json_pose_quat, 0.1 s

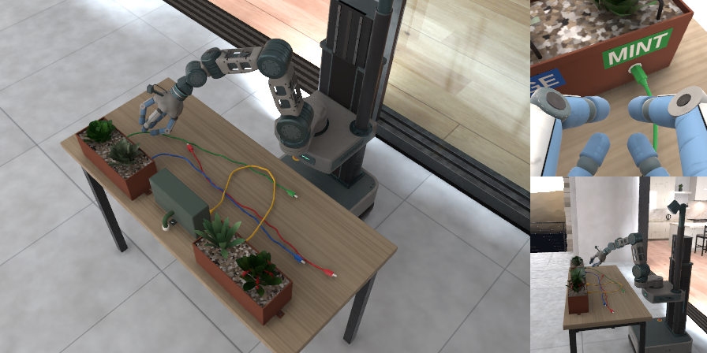R 584 -289 98, 68 -29 -67, -71 -46 -53, 31, tips 0 -25 158, 25 0 157, 0 25 157, -25 0 157. Camera 1175 915 1415, -43 -45 -78, -72 70 -1
{"arm": {"position": [0.584, -0.289, 0.098], "rotation": [0.079, -0.756, 0.514, -0.397], "gripper": 0.031, "thumb": [0.000, -0.025, 0.158], "index": [0.025, 0.000, 0.157], "middle": [0.000, 0.025, 0.157], "ring": [-0.025, 0.000, 0.157]}}

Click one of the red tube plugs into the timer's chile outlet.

{"arm": {"position": [0.572, -0.263, 0.098], "rotation": [0.040, -0.713, 0.580, -0.392], "ring": [-0.026, 0.000, 0.158]}}
